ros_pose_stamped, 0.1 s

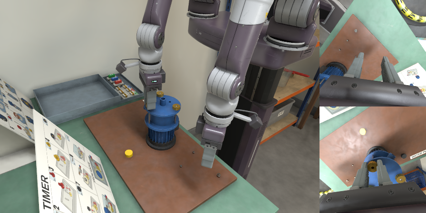R 441 7 209, 0 0 -100, -29 -96 0, 24. L 415 269 179, 1 0 -100, 81 58 1, 46. Base. Camera 784 547 639, -48 -67 -57, -83 56 3
right_pose: {position: {x: 0.4415, y: 0.0070, z: 0.2094}, orientation: {x: 0.989, y: -0.145, z: 0.001, w: 0.001}}
right_gripper: {position: 0.0242}
left_pose: {position: {x: 0.4150, y: 0.2686, z: 0.1786}, orientation: {x: 0.458, y: 0.889, z: 0.002, w: 0.002}}
left_gripper: {position: 0.0461}
base: {forward: 0.0000, left: 0.0000, turn_left: 0.000}

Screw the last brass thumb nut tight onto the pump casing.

right_pose: {position: {x: 0.4414, y: 0.0073, z: 0.2074}, orientation: {x: 0.925, y: -0.380, z: 0.000, w: 0.002}}
right_gripper: {position: 0.0003}
left_pose: {position: {x: 0.4150, y: 0.2688, z: 0.1785}, orientation: {x: 0.458, y: 0.889, z: 0.002, w: 0.002}}
base: {forward: 0.0001, left: 0.0001, turn_left: 0.000}
